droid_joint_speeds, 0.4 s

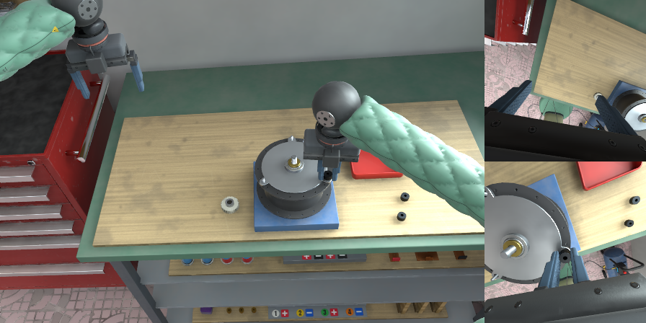R joints 107 70 -85 117 105 -106 64, 625 -401 156, 0 0 -100, -24 -97 0, 18. L joints 126 24 -104 80 -58 97 -126, 810 43 323, 0 0 -100, 0 -100 0, 110. Torso joints 469. Camera 58 -214 930, 64 0 -77, -10 -99 -8

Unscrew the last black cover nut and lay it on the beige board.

[-0.13, -0.01, 0.14, 0.00, -0.03, -0.04, -2.07, 1.00, 0.00, 0.00, 0.00, 0.01, 0.00, -0.01, 0.00, 0.00, 0.005]
